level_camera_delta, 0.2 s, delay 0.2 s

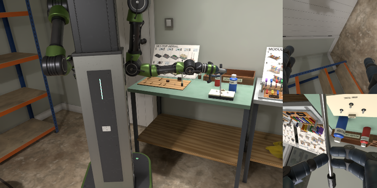R 483 440 1352, 76 45 47, -63 35 69, 2, tips 0 -11 129, 12 9 130, -12 9 130. L -452 485 1575, 1 50 87, 0 87 -50, 126, tips 0 75 145, 12 -74 147, -12 -74 147. Base. Camera 1367, -2 37 93, 100 6 0

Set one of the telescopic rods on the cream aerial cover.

R512476553582497507498t500507497i500494497m500494497 L500500500t500500500i500500500m500500500 B500500500
